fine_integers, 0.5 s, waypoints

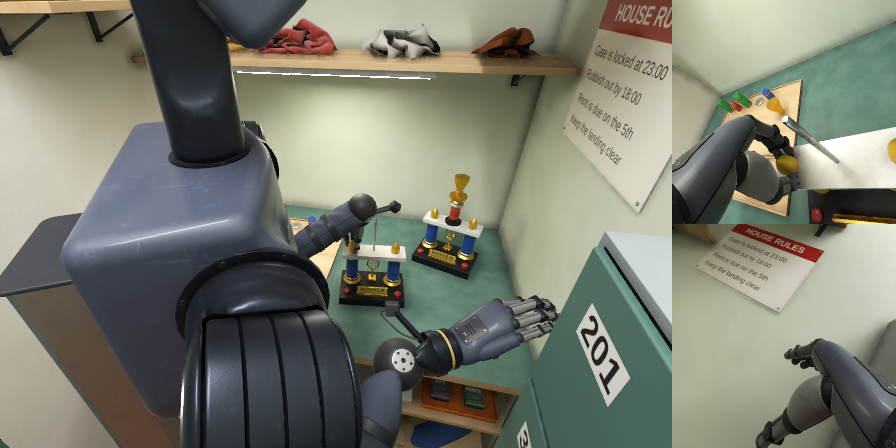R 469 -83 1138, 84 -2 -54, 54 -2 84, 96, tips 15 -12 123, 21 106 124, 4 106 125, -13 107 122, -28 104 102. L 362 428 969, 0 0 -100, 1 -100 0, 22, tips 17 -28 124, 24 -65 125, 6 -66 125, -10 -42 56, -22 -42 51. Base. Camera 78 -360 1602, 24 80 -55, 96 -29 -1
46928,-8332,113804,16320,15859,8720,9600,1496,-1210,12304,2111,10571,12422,395,10637,12530,-1255,10674,12161,-2815,10440,10221,36211,42758,96886,31404,145,48,2224,1693,-2823,12395,2439,-6513,12456,614,-6583,12456,-974,-4234,5593,-2190,-4160,5073,0,0,0

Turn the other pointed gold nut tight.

46873,-8326,113826,16316,15858,8723,9600,1492,-1200,12307,2113,10562,12425,393,10631,12533,-1256,10666,12164,-2815,10434,10224,36199,42728,96959,31422,-658,64,487,1621,-4402,12029,2313,-5899,12391,613,-5838,12288,-961,-4023,6344,-2053,-3932,5774,6,0,-4
